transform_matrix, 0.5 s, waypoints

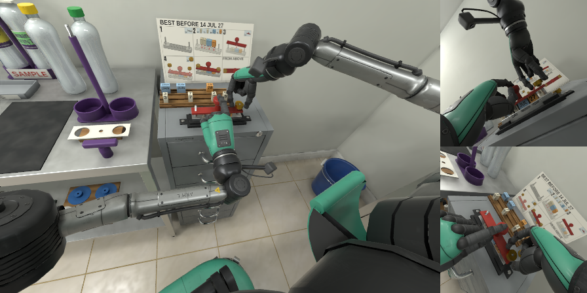R 479 -337 924, 1 -1 -100, 98 19 1, 6, tips -1 32 124, 30 62 125, 7 44 69, -10 42 62, -22 41 56. L 474 -256 895, 86 -25 -45, -44 10 -89, 0, tips 32 -78 94, 29 -110 122, 6 -40 64, -10 -37 59, -22 -38 55. Base. Head -31 40. Camera 157 -43 1224, 52 -40 -76, -50 -86 10
right matrix: -0.188 0.982 0.009 0.479 0.982 0.188 -0.011 -0.337 -0.012 0.007 -1.000 0.924; gripper: 0.006; thumb: -0.001 0.032 0.124; index: 0.030 0.062 0.125; middle: 0.007 0.044 0.069; ring: -0.010 0.042 0.062; little: -0.022 0.041 0.056
left matrix: -0.270 -0.440 0.856 0.474 -0.963 0.102 -0.251 -0.256 0.023 -0.892 -0.451 0.895; gripper: 0.000; thumb: 0.032 -0.078 0.094; index: 0.029 -0.110 0.122; middle: 0.006 -0.040 0.064; ring: -0.010 -0.037 0.059; little: -0.022 -0.038 0.055
base: 0.000 0.000 0.000
head: -0.541 0.698

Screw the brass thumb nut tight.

right matrix: -0.188 0.982 0.008 0.480 0.982 0.188 -0.010 -0.337 -0.011 0.006 -1.000 0.923; gripper: 0.000; thumb: 0.012 0.044 0.123; index: 0.023 0.049 0.122; middle: 0.007 0.044 0.068
left matrix: -0.269 -0.456 0.848 0.475 -0.963 0.116 -0.243 -0.255 0.013 -0.882 -0.471 0.887; index: 0.026 -0.085 0.126; little: -0.022 -0.037 0.056
head: -0.540 0.697
